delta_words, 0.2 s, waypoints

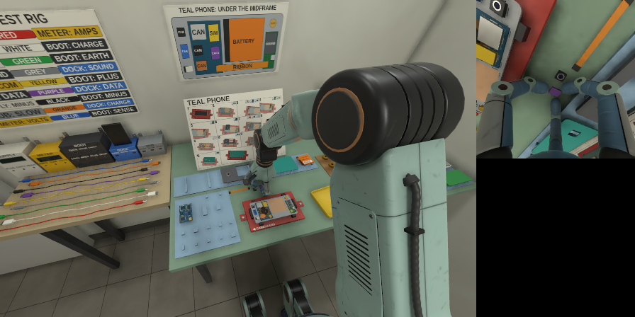R 92 596 419, 0 100 -1, -26 1 96, 24, tips 0 -21 133, 17 10 133, -17 10 133. Base. Head -14 46. Camera 1396, 0 72 70, 100 0 0

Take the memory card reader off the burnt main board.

R right 0 open 5t500499500i504503500m497502500 E500500
